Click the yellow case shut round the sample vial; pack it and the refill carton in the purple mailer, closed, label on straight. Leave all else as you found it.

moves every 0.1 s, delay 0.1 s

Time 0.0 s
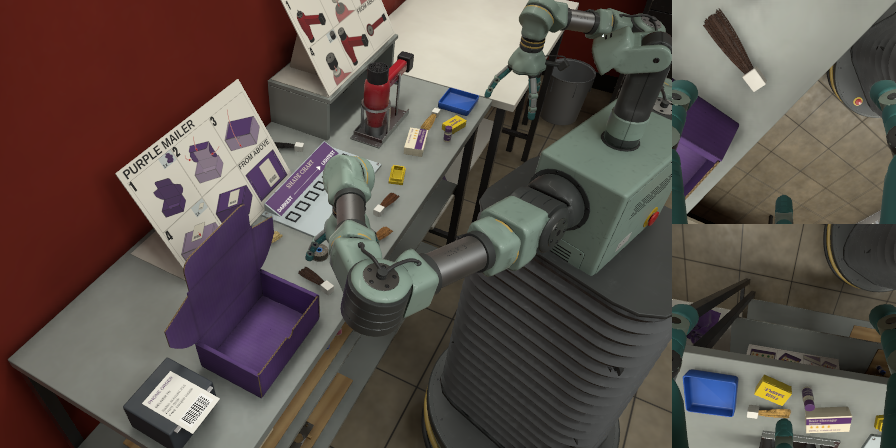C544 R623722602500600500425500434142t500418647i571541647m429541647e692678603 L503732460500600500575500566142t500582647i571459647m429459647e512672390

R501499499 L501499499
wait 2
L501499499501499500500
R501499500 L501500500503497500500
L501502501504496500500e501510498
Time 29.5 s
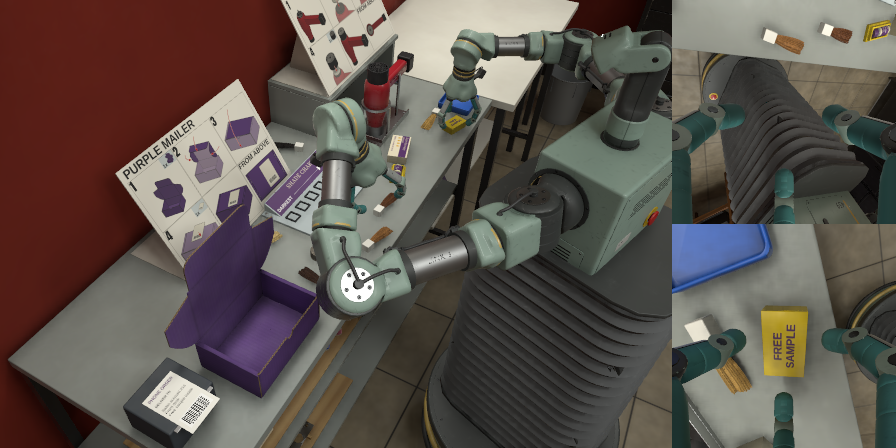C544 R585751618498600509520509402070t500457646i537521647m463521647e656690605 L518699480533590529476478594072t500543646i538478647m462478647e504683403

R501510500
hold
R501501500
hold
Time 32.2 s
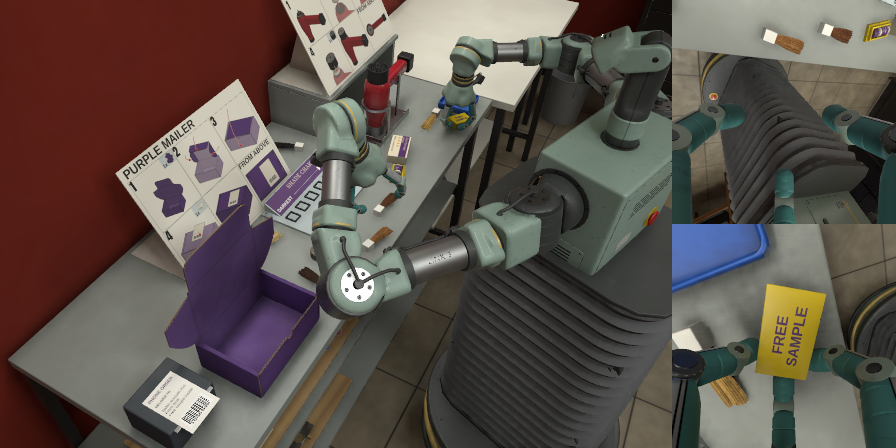C544 R585754618498600509520509402026t500472645i516518644m490506641e656692605 L518699480533590529476478594072t500543646i538478647m462478647e504683403

R501492499t500508497i501484497m497502500
R499484497500499500500t500513495i497486496m500500499
R493473490500497500500t500515494i491486494m502499498
R486466480500494500500t500516494i487484493m505497497
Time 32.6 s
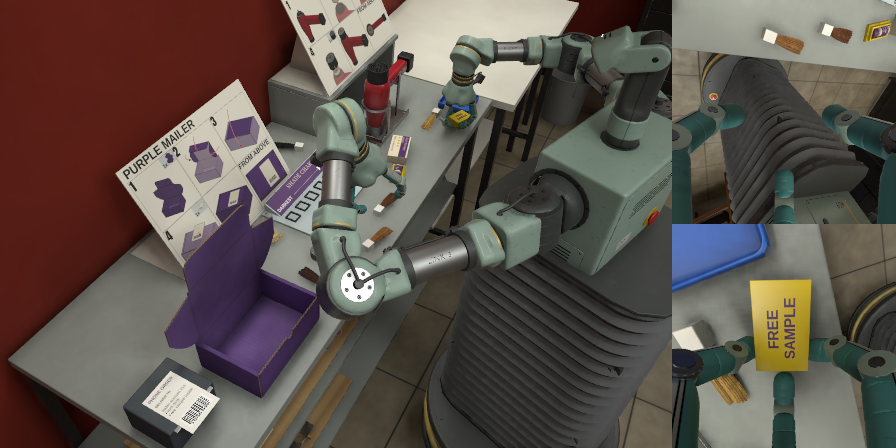C544 R585751618498600509520509402032t500470646i524514646m487508642e656690605 L518699480533590529476478594072t500543646i538478647m462478647e504683403

R477464467500490500500t500517493i484482490m507496496
R469466457500486500500t500519493i481481489m508495496
R463471449500484500500t500521491i479479486m508496495
R460476445500482500500m505497497
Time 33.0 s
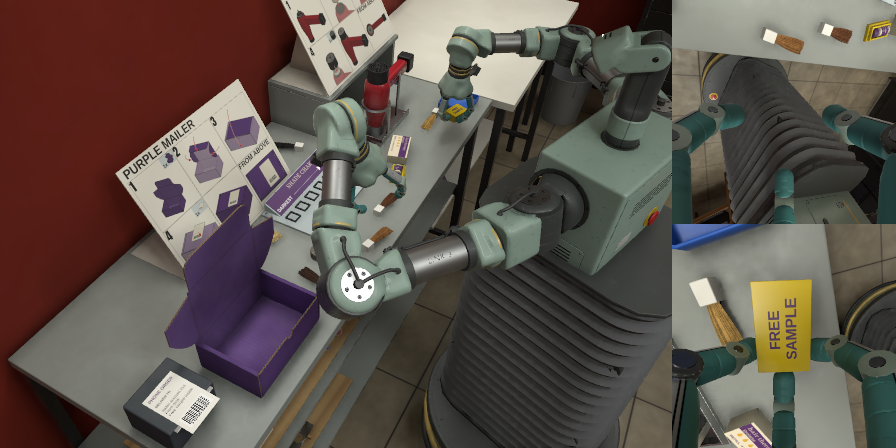C544 R578741609497600509530509405025t500472645i523515646m494503638e648684604 L518698480533590529476478594072t500543646i538478647m462478647e504683403

R459481443500482500500m502499499
R458485442499481500500m501500500
R458489442499481500500
R458493442499481500500t500519492i481477487
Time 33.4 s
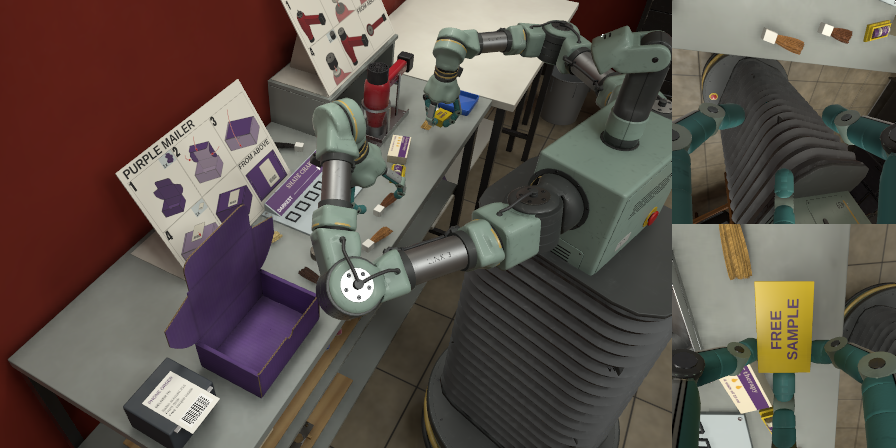C544 R564736592496600508547509412024t500472645i522515645m495503637e634680600 L518699480533590529476478594072t500543646i538478647m462478647e504683403

R458497441500481500500
R458501442500482500500
R459505443500482500500i482476487
R462508447500483500500
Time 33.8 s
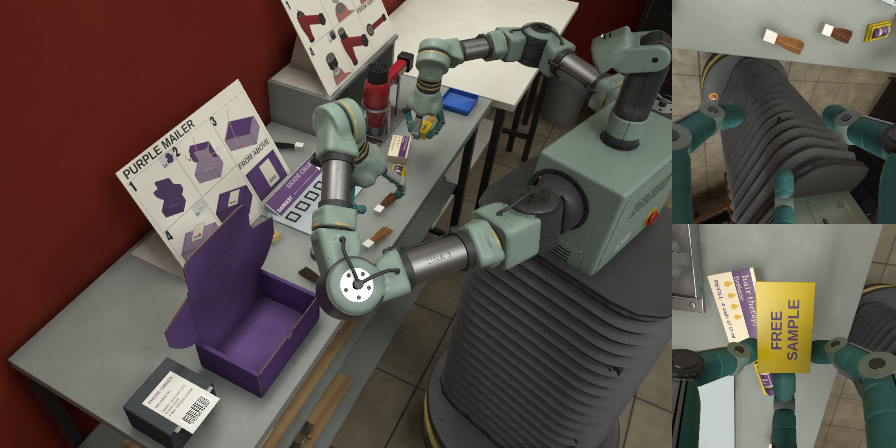C544 R551735575495600507564508423024t500472645i522515645m495503637e619679592 L518699480533590529476478594072t500543646i538478647m462478647e504683403

R469509456500486500500
R477507467500489501500
R487504480e483507486
Re491508493
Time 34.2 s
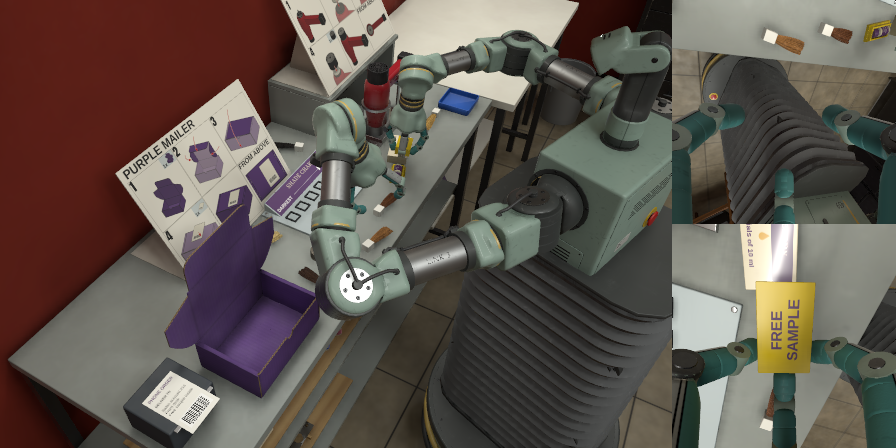C544 R540738562494600506574508434024t500472645i522515645m495503637e609680585 L518699480533590529476478594072t500543646i538478647m462478647e503683404

R499500496i483475487
hold
L502499500
hold
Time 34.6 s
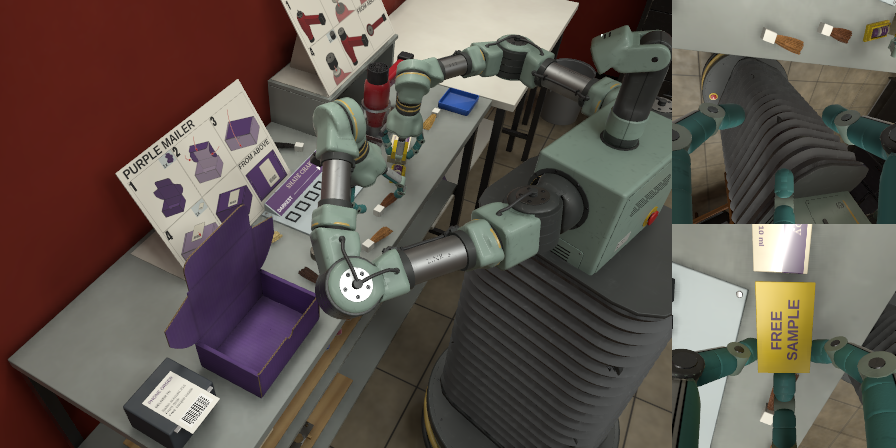C544 R539738560493600506575509435025t500472645i523515645m495503637e608682584 L518698480533590529476478594072t500543646i538478647m462478647e504683403

R501499499500500499500
R500504498500500496500
R498510497500499492500
R496518494501498486500
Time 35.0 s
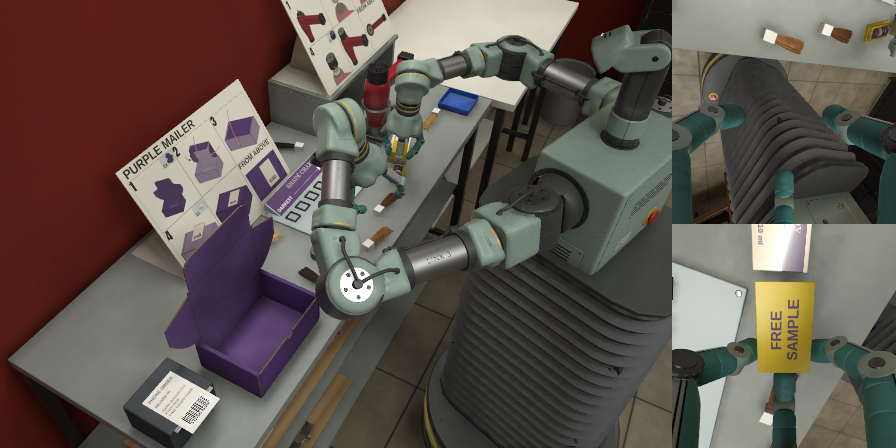C544 R539739560495600506575507435025t500472645i523515646m495503637e607682583 L518699480533590529476478594072t500543646i538478647m462478647e504683403

R495524493501498482500
R496524493501498484500
R498522495501498489500
R501517497
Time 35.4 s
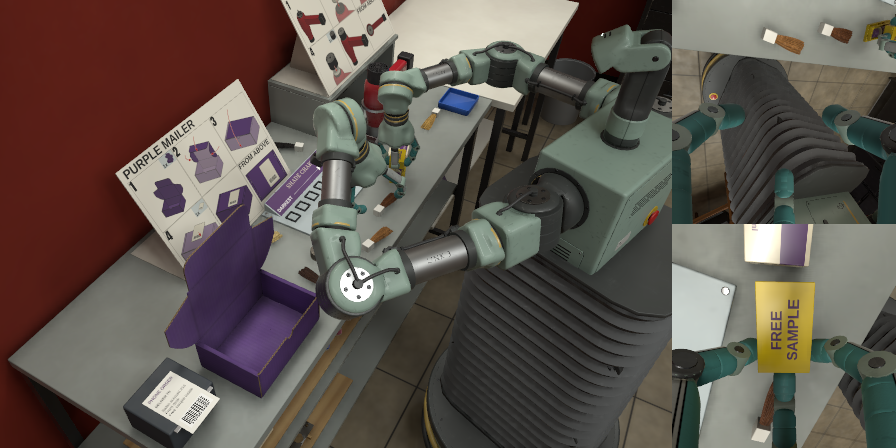C544 R538746558512599506577495436025t500472645i523515646m495503637e598683574 L518699480533590529476478594072t500543646i538478647m462478647e504683403

R503513497i483475487
R504508496500500499500
R505504495500500500500
R505502495502500502500
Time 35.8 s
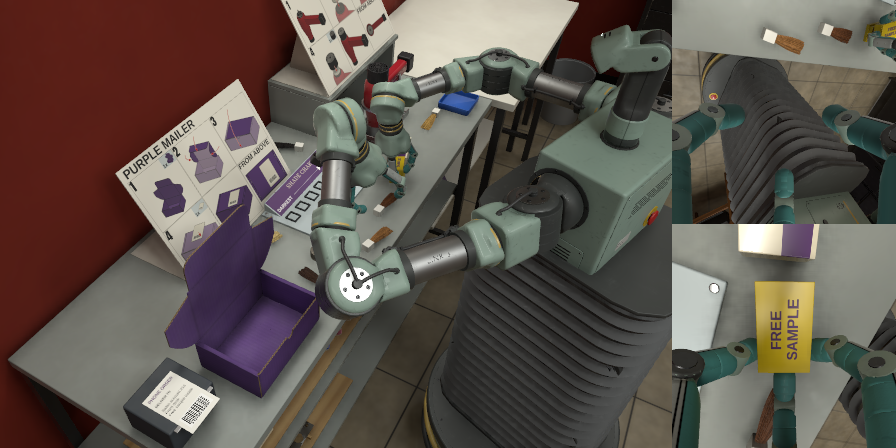C544 R538751557515599506577492437025t500472645i524514646m495503637e597685573 L519698480533590529476478595072t500543646i538478647m462478647e504683404

R505502495504500504500
R505503496506501507500
R504504497507501509500
R504504497507501509500
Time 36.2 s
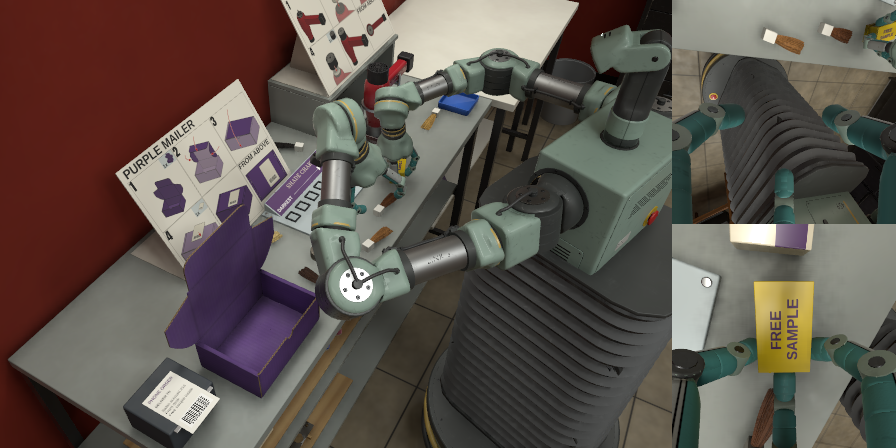C544 R539752556511599510577498437025t500472645i524514646m495503637e599686575 L518699480533590529476478594072t500543646i538478647m462478647e504683403

R503503498506500508500
hold
R502500499503500503500
hold
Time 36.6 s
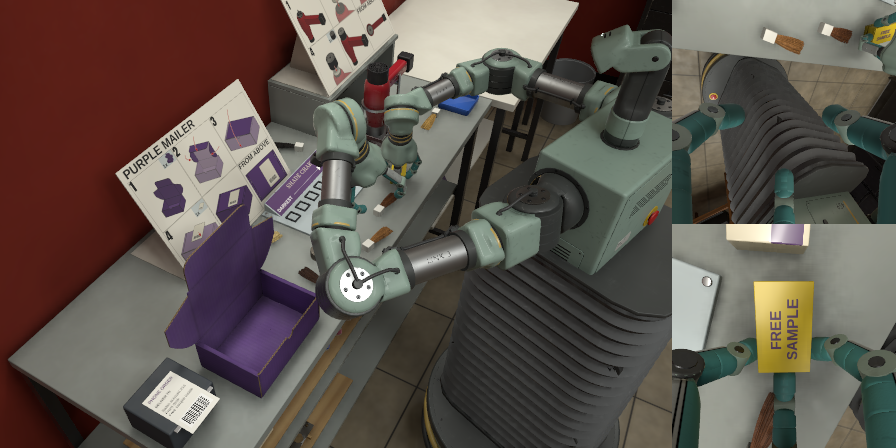C544 R539753555504599516577508437025t500472645i524514646m495503637e600687576 L518699480533590529476478594072t500543646i538478647m462478647e504683403

hold
R501499500500500500500
hold
hold
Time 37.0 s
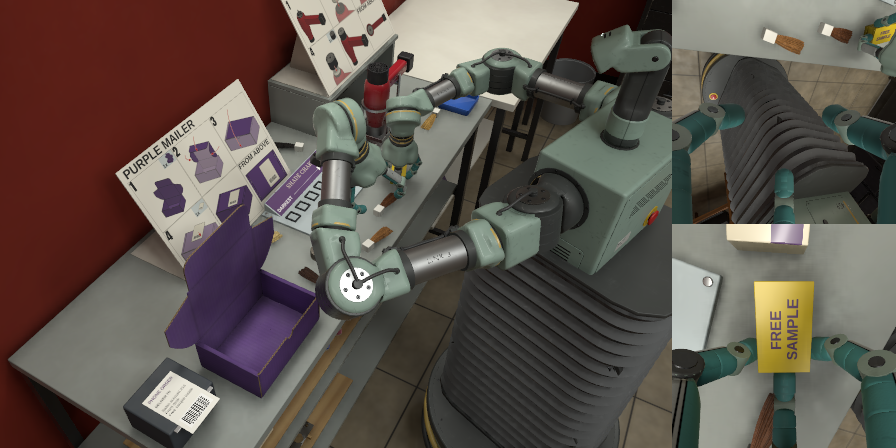C544 R539753555503598518577509437025t500472645i524514646m495503637e600687576 L518699480533590529476478594072t500543646i538478647m462478647e504683403

Rt500514495i482484491
Rt500505499i495493498m501500500
Rt500499500i501500500m499500500
Rt500498500i502500500m498501500
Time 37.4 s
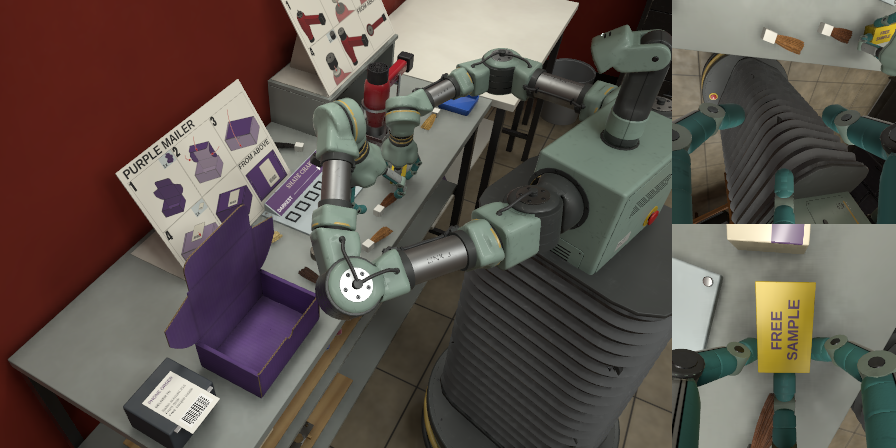C544 R539753555503598517577509437026t500471646i525515647m495503638e600687576 L518699480533590529476478594072t500543646i538478647m462478647e504683403

Rt500497499i503501499m497502500
Rt500496500i503501500m496503501
Rt500489500i509505500m481511506
Rt500491501i507504500m478512507
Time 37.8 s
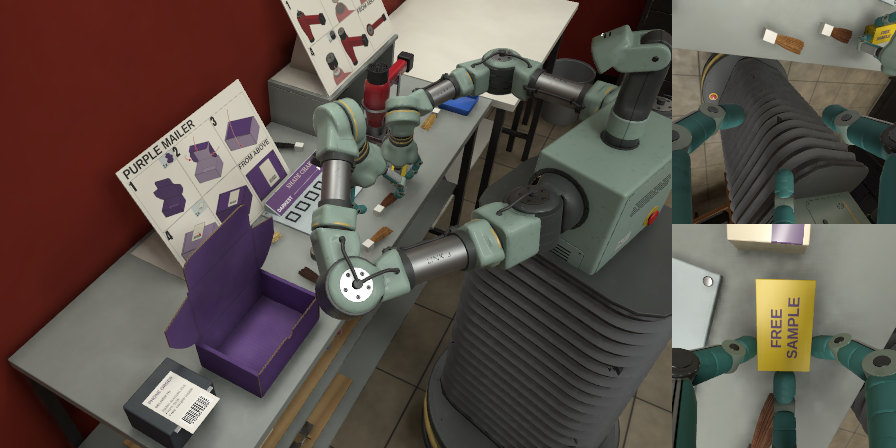C544 R539753555503598517577509437034t500467646i528516646m491506638e600687576 L518699480533590529476478594072t500543646i538478647m462478647e504683403

Rt500496501i505503500m479511507
Rm487507504
Rm493504502
R502498500499500500500m496502501
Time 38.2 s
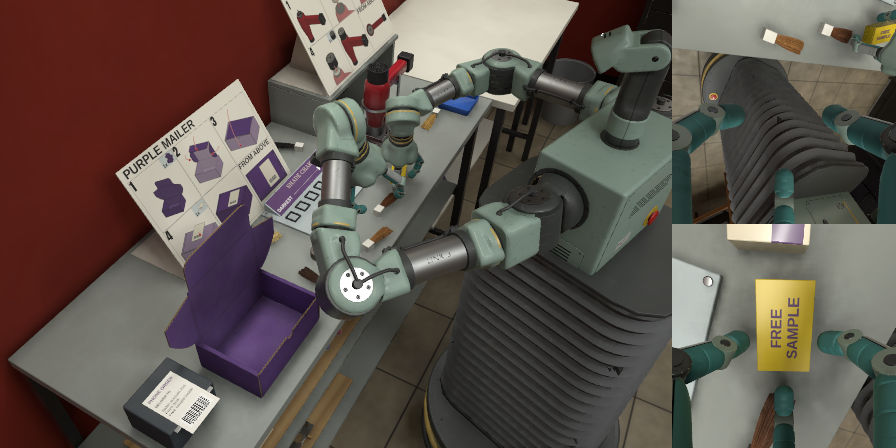C544 R539753555503598517577509437060t500461647i534520646m469518646e600687576 L518699480533590529476478594072t500543646i538478647m462478647e504683403

R502497500497500501500
R502495501493500501500
R502494502489500502500
R502493503487500502500
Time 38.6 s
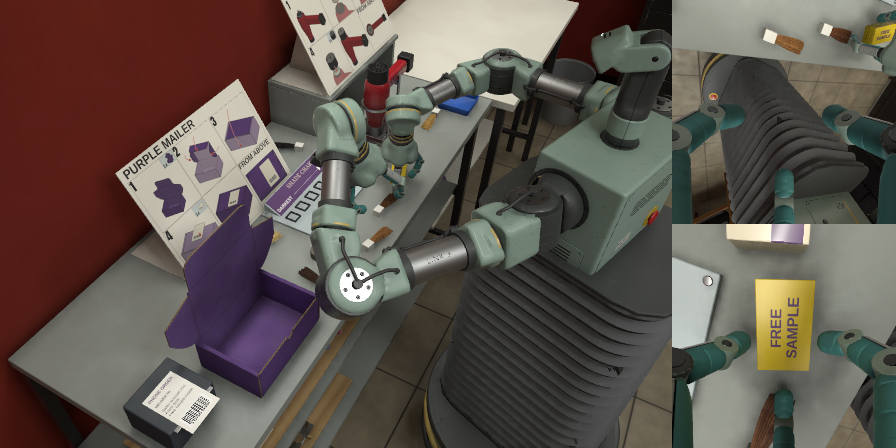C544 R539753555503599514577507436062t500461647i534520646m466519647e602687578 L518699480533590529476478594072t500543646i538478647m462478647e504683403

R502493505487500502500
R502494507490500502500
R503496510
R503497512
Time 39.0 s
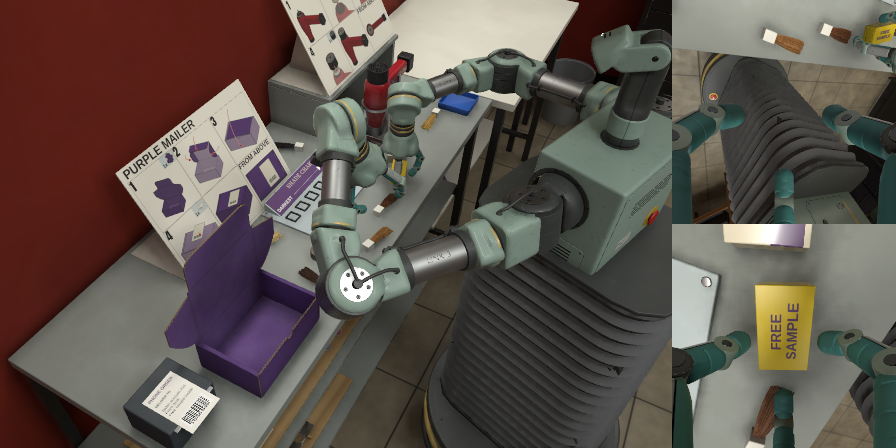C544 R539751556501600501577500436062t500461647i534520646m466519647e605689581 L518699480533590529476478594072t500543646i538478647m462478647e504683403

R504498513
R503498512
R503498510
hold
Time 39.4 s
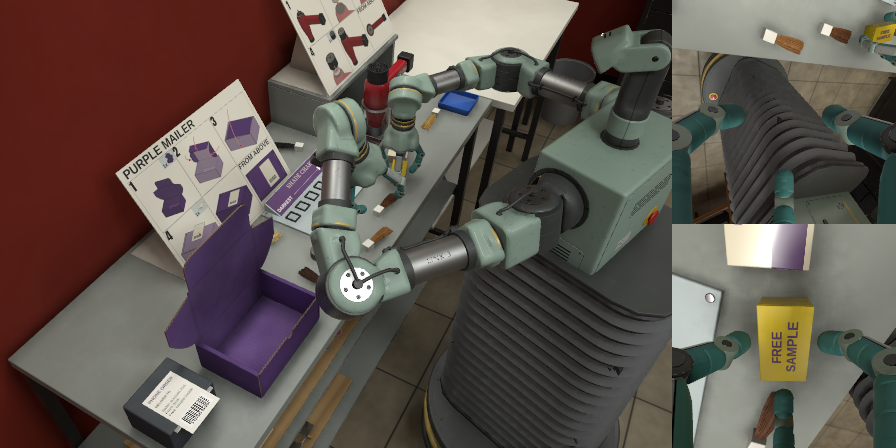C544 R540751560500600500577500436062t500461647i534520646m466519647e607689583 L518699480533590529476478594072t500543646i538478647m462478647e504683403

hold
R502499501
hold
hold
Rt500508500i493496500m508496500
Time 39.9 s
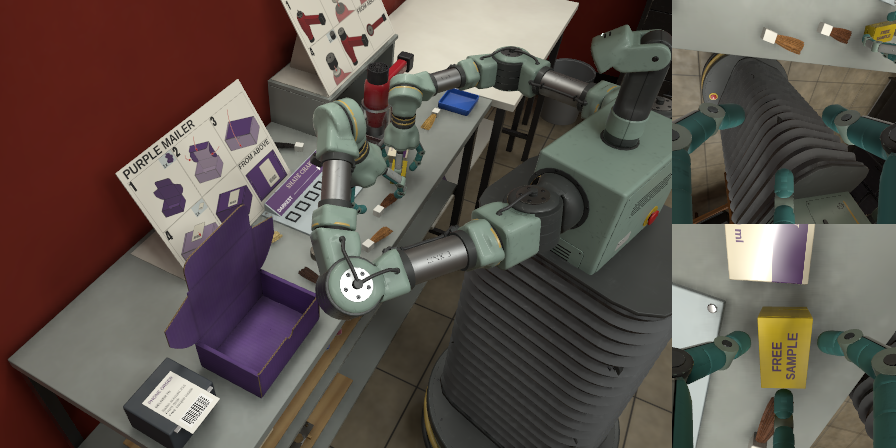C544 R540751561500600500577500436062t500461647i534520646m466519647e607689583 L518699480533590529476478594072t500543646i538478647m462478647e504683403

Rt500512500i490494500m511494500
Rt500512500i490494500m511494500
Rt500503499i496498499m504497499
Rt500510496i487492495m514492494
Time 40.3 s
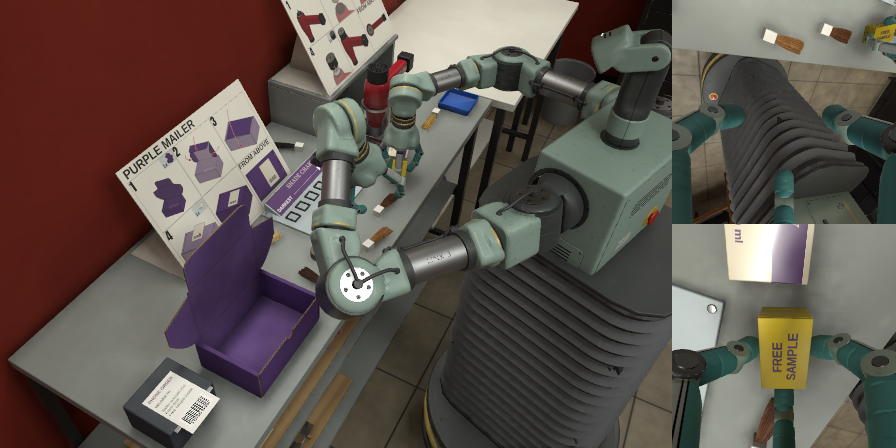C544 R540751561500600500577500436044t500471647i527515647m474515647e607689583 L518699480533590529476478594072t500543646i538478647m462478647e504683403

Rt500520491i476486487m525486486
Rt500525488i471483483m529483482
Ri473481483m523487486
Rt500524489i477477484m512493494
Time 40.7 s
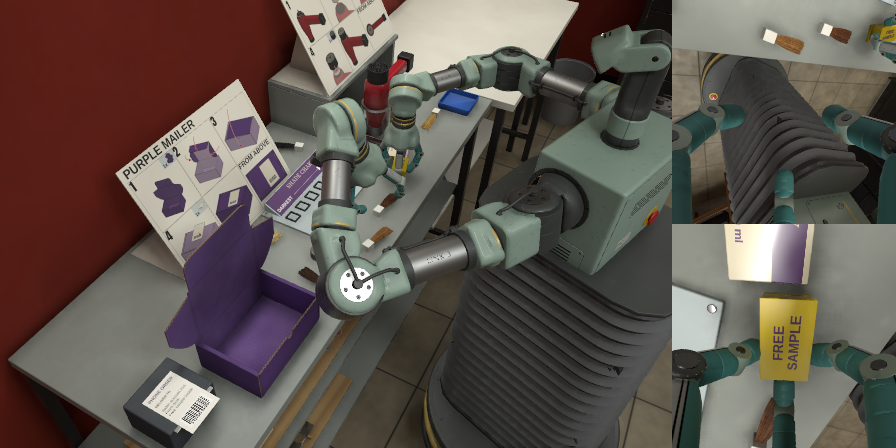C544 R540751561500600500577500436024t500474645i518519644m493503637e607689583 L518699480533590529476478594072t500543646i538478647m462478647e504683403

Rt500521491i482474486m499501503
Rt500519491i486472487m496503504
Rt500518492i489472489m496504504
Rt500513495i496474493m491507505
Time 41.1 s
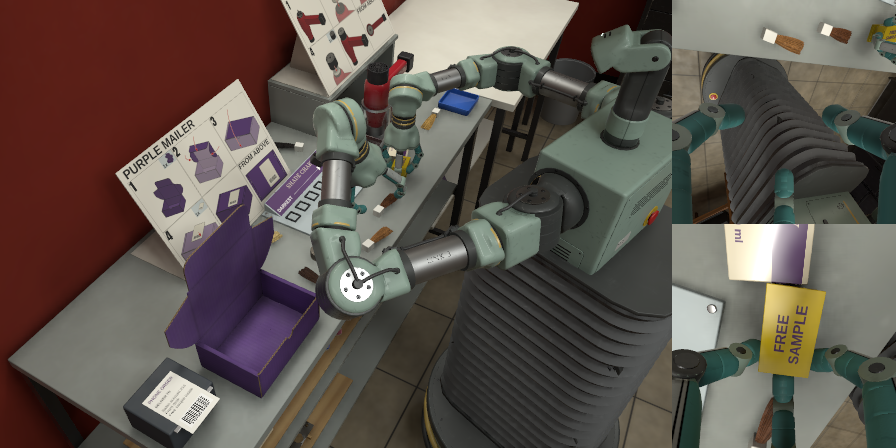C544 R540751561500600500577500436026t500473645i517519644m490505641e607689583 L518699480533590529476478594072t500543646i538478647m462478647e504683403

Rt500508497i501482497m496502501
Rt500506498i502487499m496502501
Rt500512496i497486497m501499499
Rt500515494i491484494m505497497
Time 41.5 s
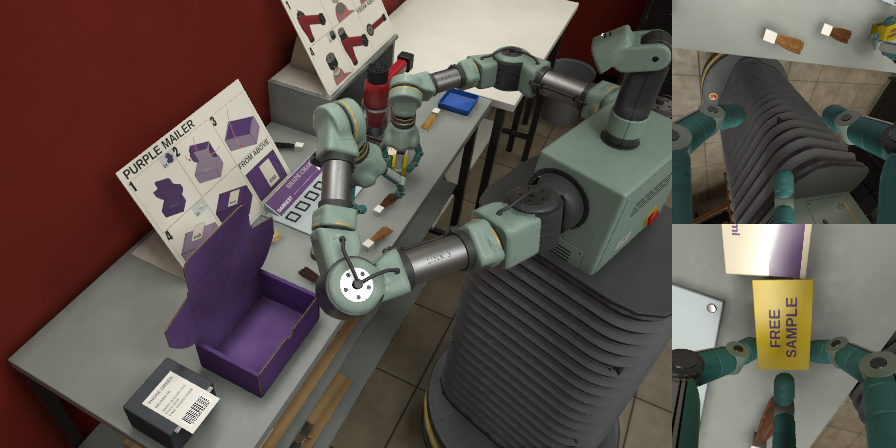C544 R540751561500600500577500436033t500471646i524515646m486509643e607689583 L518699480533590529476478594072t500543646i538478647m462478647e504683403

Rt500519492i484481490m511493494
Rt500521491i481479488m512493493
Rt500523490i478478485m511493493
R501499499t500522490m505497496
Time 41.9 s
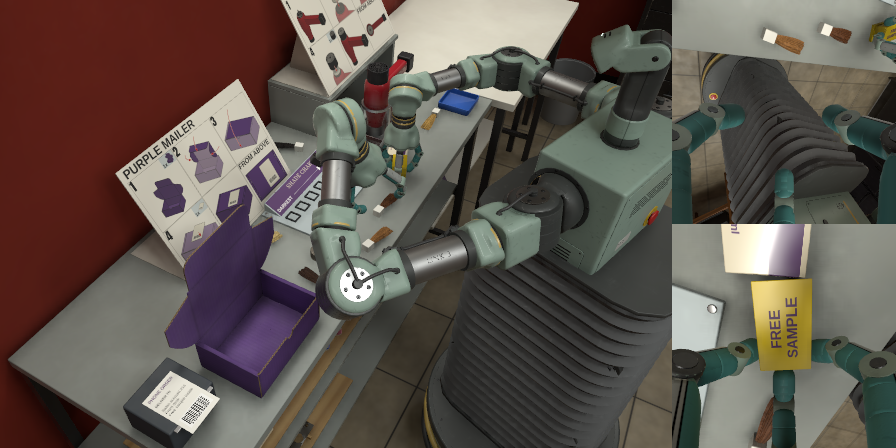C544 R540751561500600500577500436023t500473645i523516645m496502637e607689583 L518699480533590529476478594072t500543646i538478647m462478647e504683403

R501498498t500519492i481477487m500501500
R501498497t500513495i490481492m493505504
R501498496501500500500t500511496i492482494m491506505
R501499496503500500500t500512496i490482493m496502503
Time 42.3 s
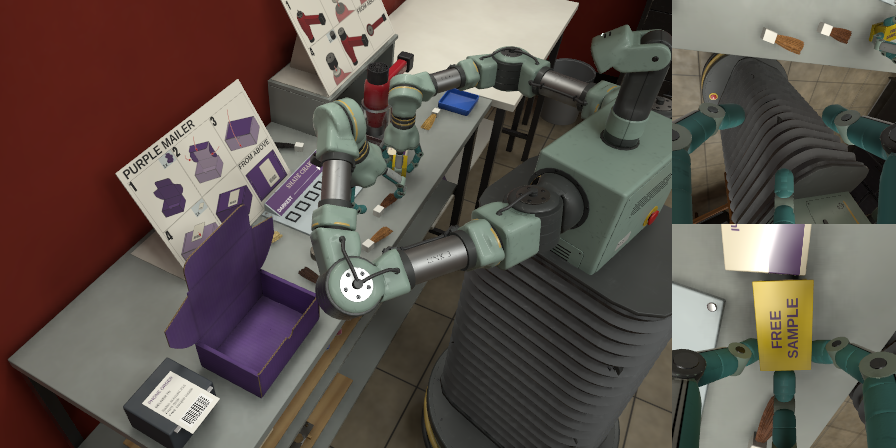C544 R540751561500600500577500436028t500472646i524516645m491506640e607689583 L518699480533590529476478594072t500543646i538478647m462478647e504683403

R501501496505500500500t500517493i487480491m502498499
R501503497507500499500t500521491i482479488m508495495
R501503497508500499500
R501503498508500499500t500518492i483479488m504498497
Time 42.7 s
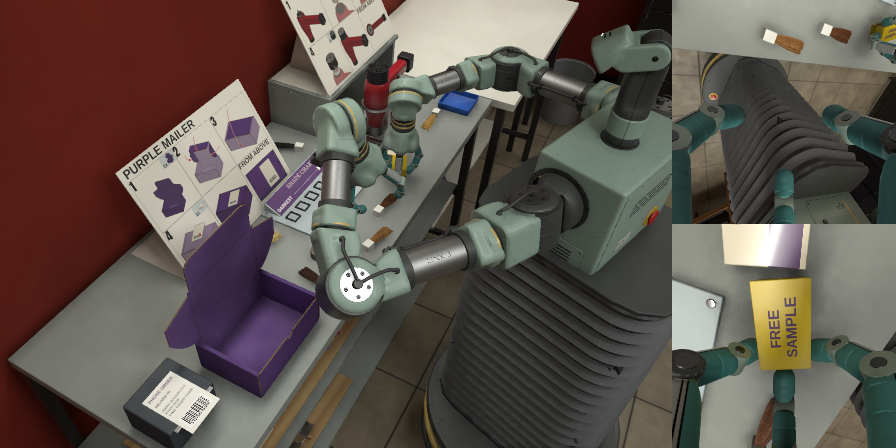C544 R540752560501600506577503436024t500473646i524516645m495503637e605688582 L518699480533590529476478594072t500543646i538478647m462478647e504683403

R501502498t500514494i488480491m495503503
R501500499504500500500t500511496i492483494m491506505
Rt500512495i490482493m495503503
Rt500516494i487481492m501499500
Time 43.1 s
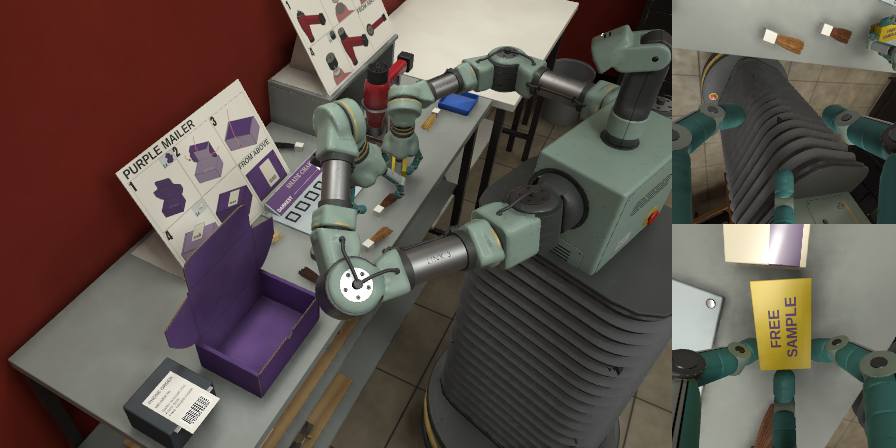C544 R540752560502599511577506436030t500472646i524515646m490507640e604687580 L518699480533590529476478594072t500543646i538478647m462478647e504683403

R502499500t500520491i482479488m508495495
Rt500522490i480478487m509494494
Rt500521491i481478488m505497497
Rt500513495i486488493m501500500
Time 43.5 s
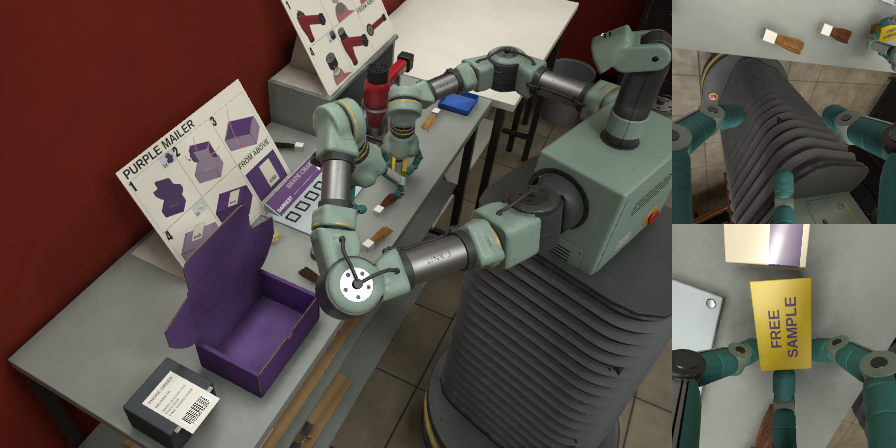C544 R540752560502599512577506436024t500473645i524515645m496502636e604687580 L518699480533590529476478594072t500543646i538478647m462478647e504683403

Rt500503499i497496499m498501501
Rt500498500i501500500m497502501
Rt500497500i503499500m496502501
Rt500496500i504500500m495503501
